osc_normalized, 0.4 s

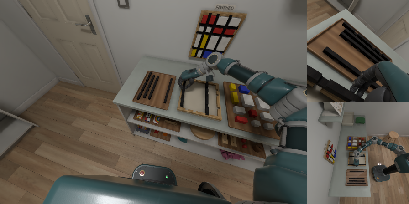R 610 -134 72, 1 0 -100, 18 98 0, 11, tips 15 33 124, 24 59 126, 7 60 125, -10 43 56, -22 42 51. Base. Camera 127 5 555, 58 7 -81, 12 -99 0

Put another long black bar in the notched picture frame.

[-0.069, -0.415, -0.025, 0.022, -0.005, -0.002, 1.00, 0.000, 0.000, 0.000, 0.000, 0.000, 0.000, 0.000, 0.000, 0.000, 0.000, 0.000, 0.000, 0.000, 0.000, 0.000, 0.000, 0.000, 0.000]
